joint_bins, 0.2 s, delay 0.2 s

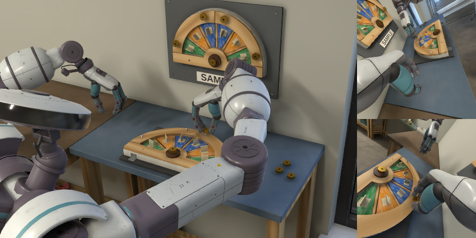R joints 127 5 -81 57 118 -79 -61, 815 208 922, -1 1 -100, -37 93 1, 17, tips 21 38 153, 34 75 154, 9 76 154. L joints 147 94 -97 108 110 -70 -29, 601 525 949, 1 1 -100, -74 68 0, 32, tips 22 -32 154, 34 -84 155, 9 -84 155. Torso joints 266. Camera -110 -924 1755, 51 72 -48, 80 -60 -5

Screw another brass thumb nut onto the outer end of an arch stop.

128 128 128 127 128 128 128 4 128 128 128 128 128 128 128 128 128 128 128 128 128 128 128 128 69 128 128 128 128 128 128 128 128 128 128
